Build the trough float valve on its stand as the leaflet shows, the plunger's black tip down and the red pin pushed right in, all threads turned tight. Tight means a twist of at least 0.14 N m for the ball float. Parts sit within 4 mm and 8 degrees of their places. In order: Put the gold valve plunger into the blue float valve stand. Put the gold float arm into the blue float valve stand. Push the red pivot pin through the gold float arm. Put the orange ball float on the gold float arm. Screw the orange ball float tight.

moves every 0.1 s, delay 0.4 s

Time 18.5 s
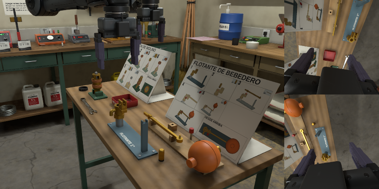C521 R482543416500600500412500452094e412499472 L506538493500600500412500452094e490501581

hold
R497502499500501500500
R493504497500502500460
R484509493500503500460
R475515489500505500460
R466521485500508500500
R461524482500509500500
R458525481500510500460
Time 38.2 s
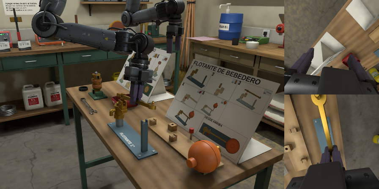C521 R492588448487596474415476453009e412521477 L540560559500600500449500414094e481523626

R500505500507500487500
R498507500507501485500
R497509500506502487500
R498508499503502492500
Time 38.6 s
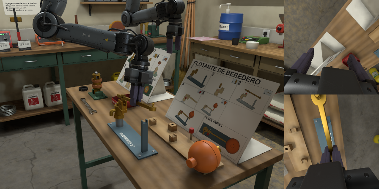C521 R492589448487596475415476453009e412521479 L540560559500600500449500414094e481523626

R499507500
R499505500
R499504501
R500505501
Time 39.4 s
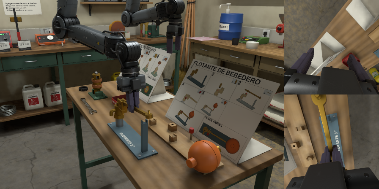C521 R491595448508599487412500452010e418524512 L540560559500600500449500414094e481523626

R500506500e498500497
R500504500e498500499
hold
hold
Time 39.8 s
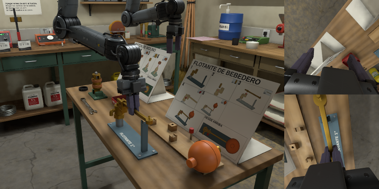C521 R491597448508599487412500452010e419524511 L540560559500600500449500414094e481523626

hold
R500501500499500499512
hold
R500501500
hold
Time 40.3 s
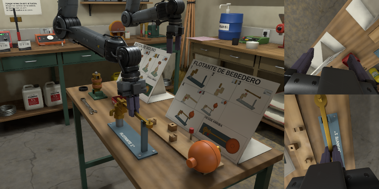C521 R491599448507599487412500452010e419525511 L540560559500600500449500414094e481523626

hold
hold
hold
hold
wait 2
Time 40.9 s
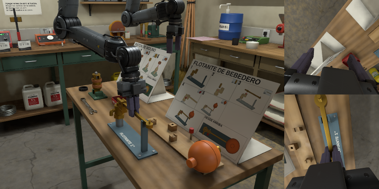C521 R491599448508599487412501452009e419525511 L540560559500600500449500414094e481523626

hold
hold
R499493501
R500485502500500500516
R505480504499500500500
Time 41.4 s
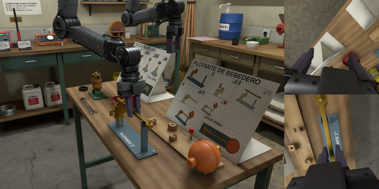C521 R491599448508599486412501452022e419524511 L540560559500600500449500414094e481523626

R513480506497500499500
R530491508494500497500
R545504509492500496500
R553509509491500495500
